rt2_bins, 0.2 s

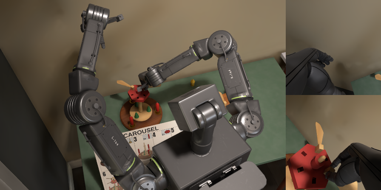R 549 -55 216, 1 0 -100, 100 -3 1, 0, tips 13 31 104, 13 50 105, 6 38 53, -9 36 47, -18 35 43. L 581 102 587, 0 0 -100, -100 0 0, 81, tips 13 10 103, 18 -89 104, 3 -90 105, -11 -90 102, -24 -88 86. Base. Camera -310 340 1439, 54 -24 -80, -48 -87 -6

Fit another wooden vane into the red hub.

0 134 129 128 128 127 166 255 128 128 128 128 128 128 128 128 128 128 128 128 128 128 128 128 128 128 128 128 128 0 128 128 128 128 128 128 128 128 128 128 128 128 128 128 128 128 128 128
